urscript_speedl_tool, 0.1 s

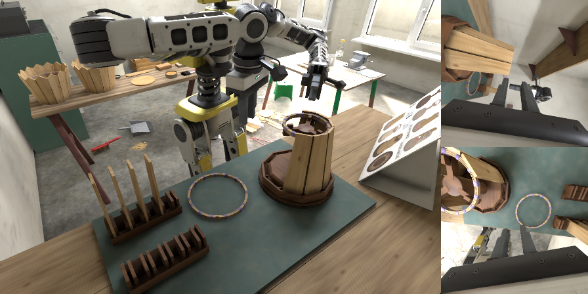R 61 318 559, 2 100 2, -60 3 -80, 24. L 278 335 731, -35 0 -94, 0 -100 0, 26. Base. Camera 568, -1 59 81, 100 1 0

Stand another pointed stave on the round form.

speedl(in_tool([-0.105, 0.210, -0.001, 0.00, 0.01, 0.29]), a=5) # right
rq_move(199) # right
speedl(in_tool([0.000, 0.000, 0.000, 0.00, 0.00, 0.00]), a=5) # left
rq_move(195) # left
set_base([0.000, 0.000, 0.00])
